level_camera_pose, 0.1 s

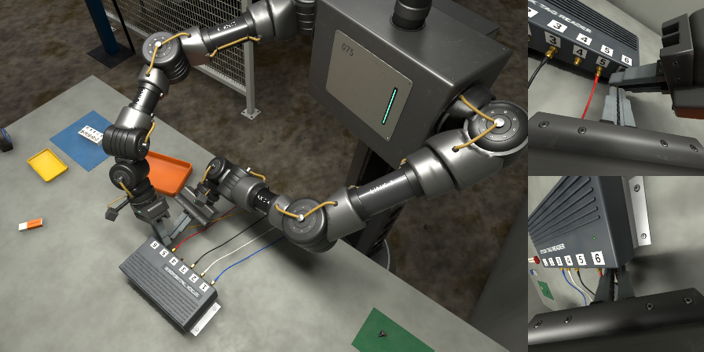R -263 890 432, 30 83 -47, -66 54 52, 8. L -241 888 453, -64 48 -59, -75 -26 60, 1. Base. Camera 1786, 0 81 59, 100 0 0
R434722358530583453434554552008 L440722363436548441425474560001 B500500500

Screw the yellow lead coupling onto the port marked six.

R434722358527585454433551554023 L440722363436548441425474560000
